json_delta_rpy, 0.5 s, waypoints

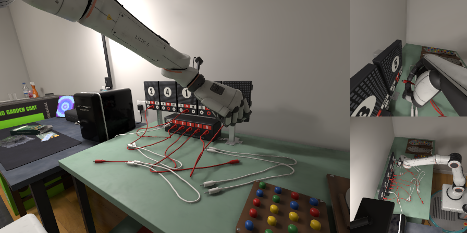R 720 -198 896, 52 -1 -86, -2 -100 0, 0, tips 25 53 154, 26 80 157, 10 64 90, -14 61 80, -31 59 73. Base. Camera 125 -385 1097, 77 58 -28, 59 -81 -6

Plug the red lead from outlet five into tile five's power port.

{"arm": {"position": {"x": 9.0, "y": 0.9, "z": 2.4}, "rotation": {"roll": -0.6, "pitch": -2.0, "yaw": -0.8}, "thumb": {"thumb_x": 0.7, "thumb_y": 3.3, "thumb_z": -1.3}, "index": {"index_x": 1.1, "index_y": -4.0, "index_z": -1.7}, "middle": {"middle_x": 0.0, "middle_y": 0.0, "middle_z": 0.1}, "ring": {"ring_x": -0.1, "ring_y": 0.1, "ring_z": 0.3}, "little": {"little_x": 0.7, "little_y": -0.5, "little_z": 0.5}}}
